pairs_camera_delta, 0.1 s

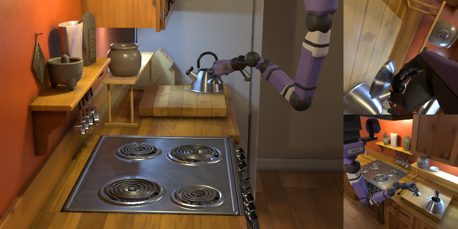R 216 -201 2861, -33 14 93, -92 18 -35, 19, tips 15 27 122, 24 61 122, 6 61 123, -8 28 65, -17 31 56. Base. Camera 809, 0 -96 -28

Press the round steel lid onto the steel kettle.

position x=+14 y=-30 z=+48 rotation rx=+0.0 ry=+1.2 rz=+0.3 grip=-15 thumb thumb_x=+2 thumb_y=+23 thumb_z=-8 index index_x=-2 index_y=-12 index_z=-4 middle middle_x=-1 middle_y=-11 middle_z=-5 ring ring_x=+0 ring_y=+0 ring_z=+0 little little_x=+1 little_y=+0 little_z=+1
